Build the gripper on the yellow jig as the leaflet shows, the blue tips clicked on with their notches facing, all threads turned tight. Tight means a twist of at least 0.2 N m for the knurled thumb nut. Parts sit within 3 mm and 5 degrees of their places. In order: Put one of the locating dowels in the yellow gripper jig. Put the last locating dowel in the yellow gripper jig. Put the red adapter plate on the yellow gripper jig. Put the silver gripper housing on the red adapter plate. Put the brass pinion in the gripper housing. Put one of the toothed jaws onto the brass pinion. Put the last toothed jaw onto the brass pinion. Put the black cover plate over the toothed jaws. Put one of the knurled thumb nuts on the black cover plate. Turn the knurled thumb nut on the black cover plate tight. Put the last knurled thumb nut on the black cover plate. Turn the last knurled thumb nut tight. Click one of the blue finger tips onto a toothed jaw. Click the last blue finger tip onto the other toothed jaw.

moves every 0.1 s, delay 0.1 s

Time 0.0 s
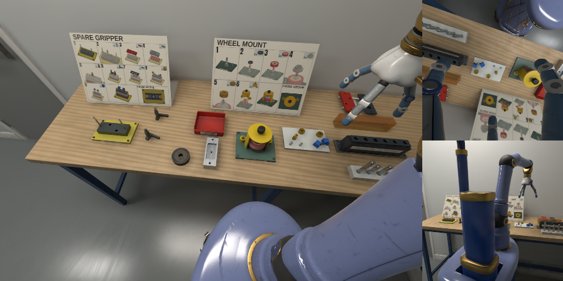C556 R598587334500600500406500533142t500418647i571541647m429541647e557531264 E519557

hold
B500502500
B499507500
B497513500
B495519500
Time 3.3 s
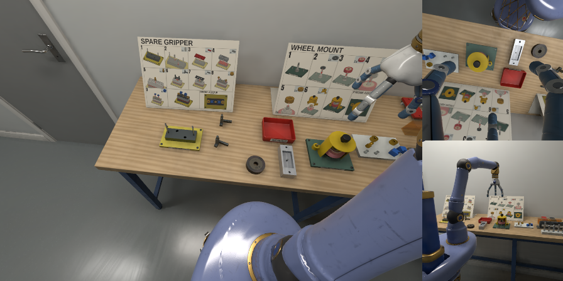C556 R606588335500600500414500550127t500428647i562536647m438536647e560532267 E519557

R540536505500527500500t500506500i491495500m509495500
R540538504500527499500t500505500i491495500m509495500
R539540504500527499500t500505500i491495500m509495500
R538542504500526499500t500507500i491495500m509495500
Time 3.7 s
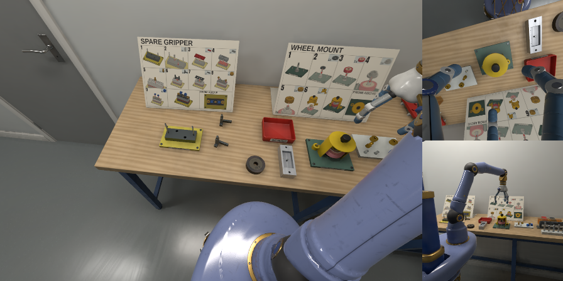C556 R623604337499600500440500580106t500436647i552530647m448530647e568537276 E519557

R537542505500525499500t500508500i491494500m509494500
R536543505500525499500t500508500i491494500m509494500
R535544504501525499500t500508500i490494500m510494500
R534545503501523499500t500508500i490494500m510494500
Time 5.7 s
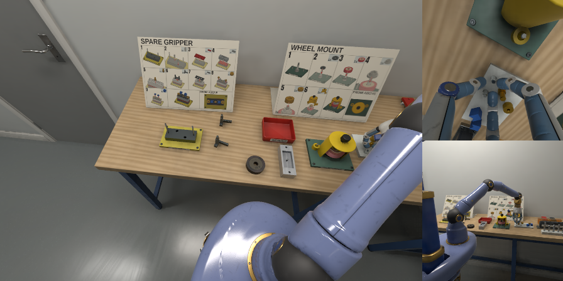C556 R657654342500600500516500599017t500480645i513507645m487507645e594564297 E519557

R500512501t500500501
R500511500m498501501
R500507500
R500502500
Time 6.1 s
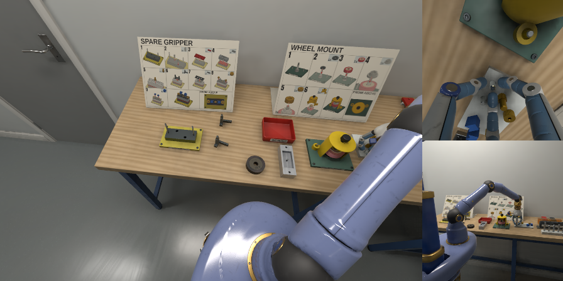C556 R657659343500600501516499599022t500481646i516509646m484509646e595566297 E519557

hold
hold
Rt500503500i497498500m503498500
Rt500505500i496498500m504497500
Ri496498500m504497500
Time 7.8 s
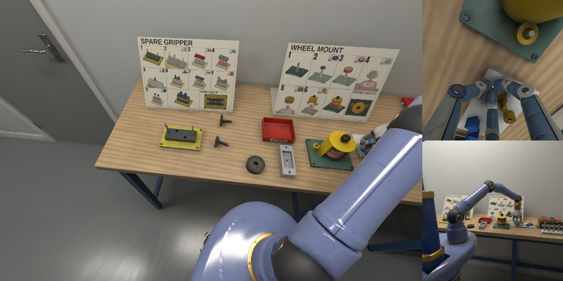C556 R657659343500600501516499599006t500489646i510505646m491505646e595567297 E519557

R500480500
R498471500
R495467502500499500500
R485462506500498500500
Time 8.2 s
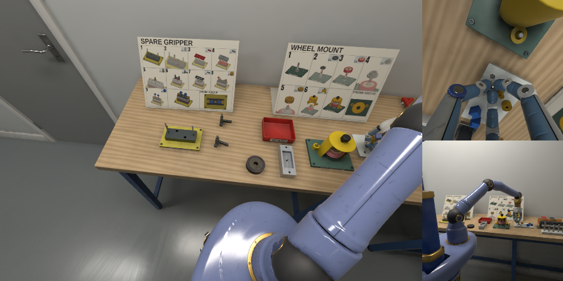C556 R656650343500600501516498599006t500489646i510505646m491505646e594564296 E519557

R474459509499497500500
R463462512499496500500
R456468515500495501500
R451474516500494501500
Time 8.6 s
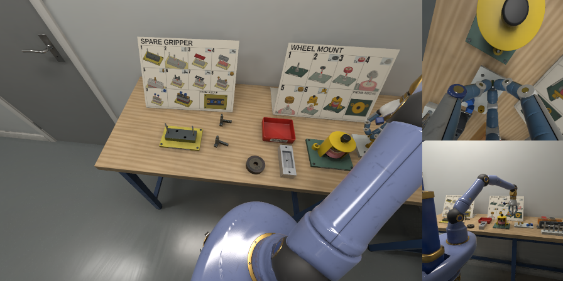C556 R644633347501600501510498599005t500489646i510505646m491505646e585555294 E519557

R449478516499494500500
R447481516499494500500
R446484515499494501500
R447486513500494501500
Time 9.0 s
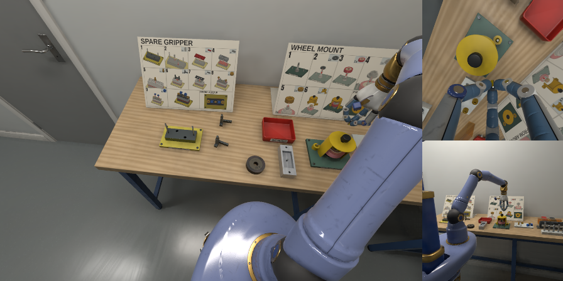C556 R621624354501600501501499600005t500489646i510505646m491505646e573546291 E519557

R446487512500494501500
R445489511499494501500
R444491511499493501500
R444492510500493501500
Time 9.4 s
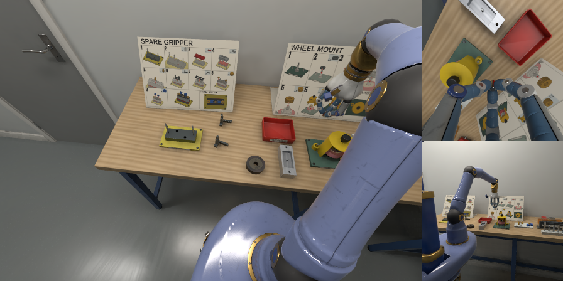C556 R597619359501600501492500600005t500489646i510505646m491505646e563541287 E519557

R444493509500494500500
R443494508500494500500
R443495507500493501500
R444497505500493501500i493495496m508496496
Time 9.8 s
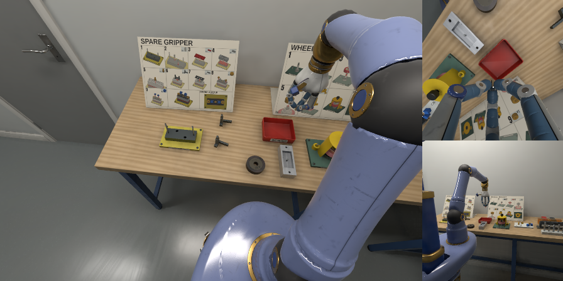C556 R572616362501600501482499598005t500489646i510505646m491505646e554538284 E519557

R443498505500494501500
R442498504499494501500
R443499503499493500500e482501502
R443501502500493500500
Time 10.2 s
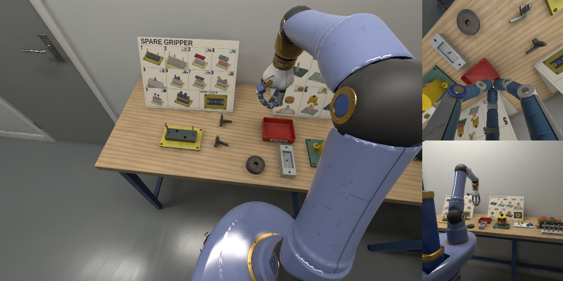C556 R550615364500600500474500597005t500489646i510505646m491505646e548537284 E519557

R442503500500494501500
R443504499500494501500
R443505498500493501500
R444507497500493501500
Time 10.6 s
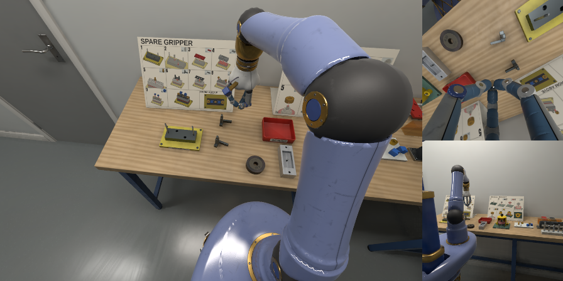C556 R525617364501600500465500594005t500489646i510505646m491505646e540539286 E519557

R444509496500494501500
R443512496500494500500
R445515495500494500500
R446519493501494501500
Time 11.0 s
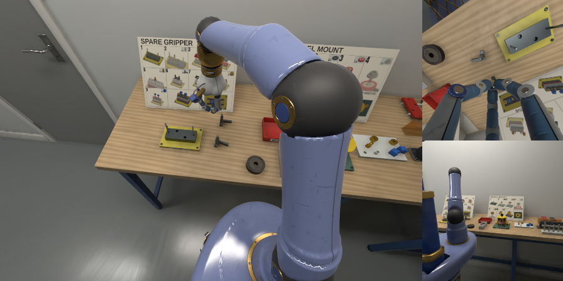C556 R498621362501600499455501589005t500489646i510505646m491505646e532542290 E519557

R450524493501494501500
R458530494500495501500
R469534495500496501500
R483532497
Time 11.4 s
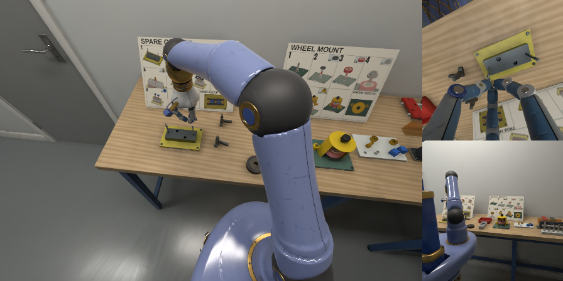C556 R479631359501600500448501586005t500489646i510505646m491505646e523548294 E519557

R494527498
R500521500
R501516500
R501509500
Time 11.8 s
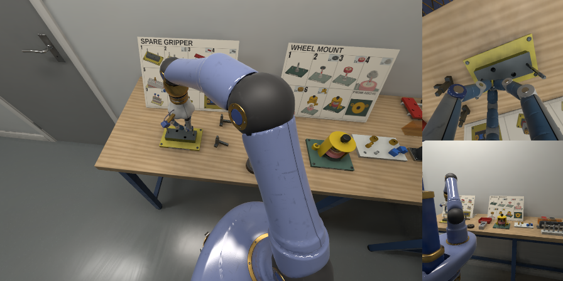C556 R474644359500600500447500585005t500489646i510505646m491505646e519551298 E519557

hold
hold
hold
R498503497
R497507494
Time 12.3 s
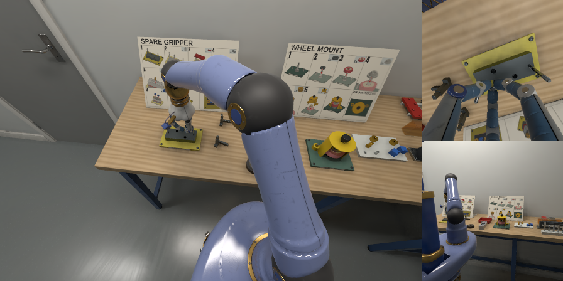C556 R475646359500600500447500585005t500489646i510505646m491505646e519552298 E519557

R497508494
R497508496
R498508497i493496496m507495496
R499508498
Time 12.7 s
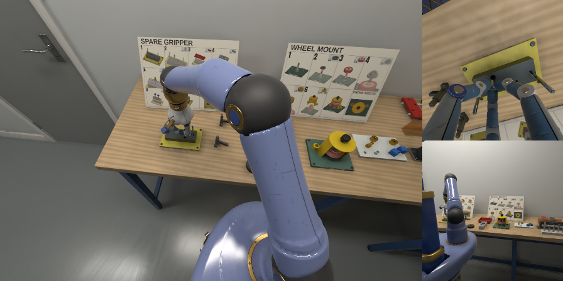C556 R473649356500600500447500585005t500489646i510505646m491505646e518552298 E519557

R500506499
R500505500
R500505500
R500505500
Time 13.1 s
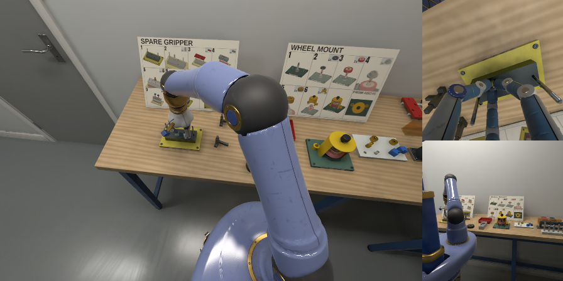C556 R473652356500600500447500585005t500489646i510505646m491505646e518553299 E519557

R500503500
hold
hold
Rt500505497i495497497m505497497
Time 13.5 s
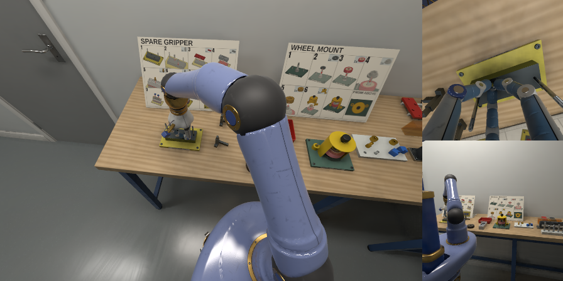C556 R473653356500600500447500585005t500489646i510505646m491505646e517554299 E519557

Rt500502499i498499499m502499499
Rt500499500i501500500m499500500
Rt500498500i501500500m499500500
Rt500498500i502501500m498501500
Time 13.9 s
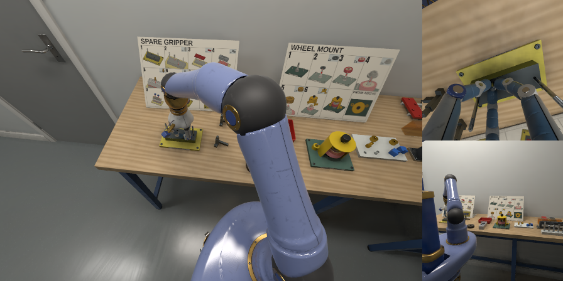C556 R473653356500600500447500585007t500488646i510506646m490505647e517554299 E519557

Rt500498500i502501500m498501500
Rt500495500i505503500m495503500
R501500500t500495500m495503500
Rm496503500
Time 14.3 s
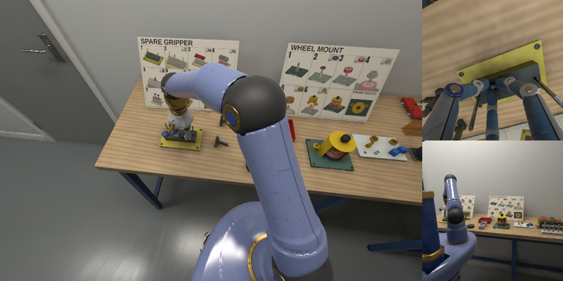C556 R473653356500600500447500585015t500484646i514508646m486507647e517554299 E519557

hold
R500498500i501501500
R500490500
R500480500
